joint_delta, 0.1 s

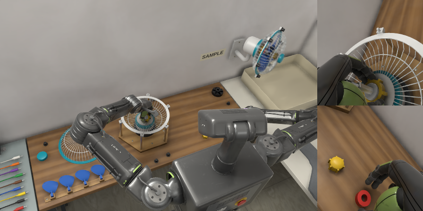R joints 91 89 -122 127 46 -34 39, 367 -322 30, 0 0 -100, 94 34 0, 45, tips 15 17 124, 23 77 125, 6 77 125, -10 40 66, -21 39 59. L joints 107 28 -124 96 89 -28 22, 525 44 111, 0 0 -100, -66 75 0, 37, tips 20 -21 124, 24 -72 125, 6 -73 125, -10 -43 56, -22 -41 51. Torso joints 403. Base. Camera -281 403 1222, 58 -31 -76, -41 -91 6

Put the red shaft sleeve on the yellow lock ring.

R483491493490466517528493t500504500i500495500m500495500r500500500l500500500 L499502504497511496483504t500503500i499496500m500497500r500500500l500500500
